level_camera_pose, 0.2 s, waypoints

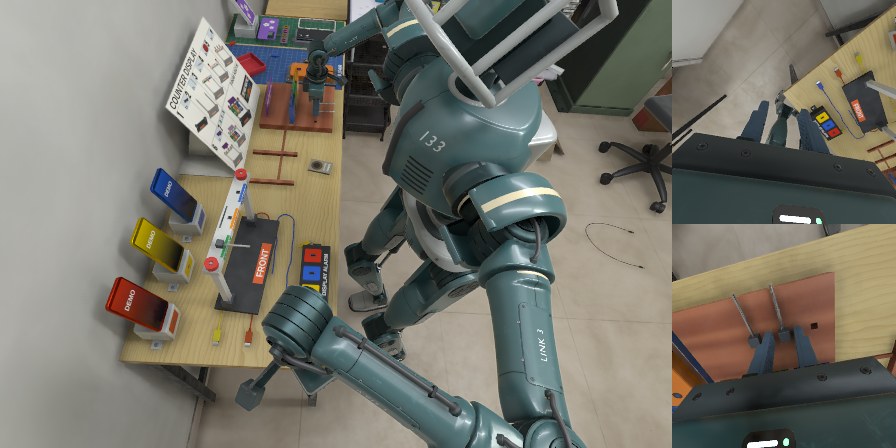R -15 887 1044, 0 100 0, -3 0 -100, 28. L -14 612 131, 2 100 -1, -58 2 82, 42. Base. Camera 906, 5 84 54, 100 -6 0
R496722511500600500497500400028 L497653283502600499442502582042 B500500500

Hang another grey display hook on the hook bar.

R496723511500600500497500400028
